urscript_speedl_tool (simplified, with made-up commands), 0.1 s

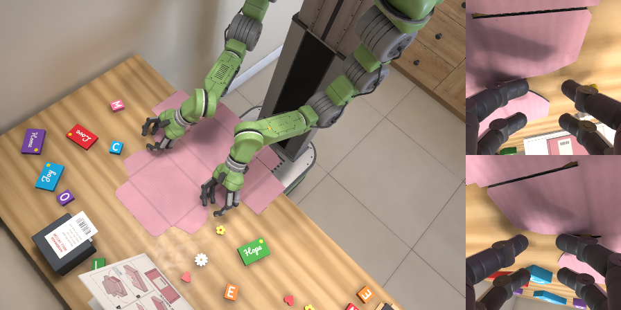R -122 1112 601, -62 78 -8, 40 23 -89, 24, tips 18 -21 147, 18 19 146, -18 21 146, -18 -21 146. L 87 1112 381, -29 79 -54, 69 -21 -69, 29, tips 18 24 147, 18 -21 146, -18 -24 146, -18 24 146. Base. Camera 1140, 11 89 45, 99 -13 0

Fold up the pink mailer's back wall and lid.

right: speedl(in_tool([0.000, 0.000, 0.000, 0.00, 0.00, 0.00]), a=5)
right: rq_move(194)
right: set_thumb([0.000, 0.000, 0.000])
right: set_index([0.000, 0.000, 0.000])
right: set_middle([0.000, 0.000, 0.000])
right: set_ring([0.000, 0.000, 0.000])
left: speedl(in_tool([0.000, 0.000, 0.000, 0.00, 0.00, 0.00]), a=5)
left: rq_move(178)
left: set_thumb([0.000, 0.000, 0.000])
left: set_index([0.000, 0.000, 0.010])
left: set_middle([0.000, 0.000, 0.000])
left: set_ring([0.000, 0.000, 0.000])
set_base([0.000, 0.000, 0.00])
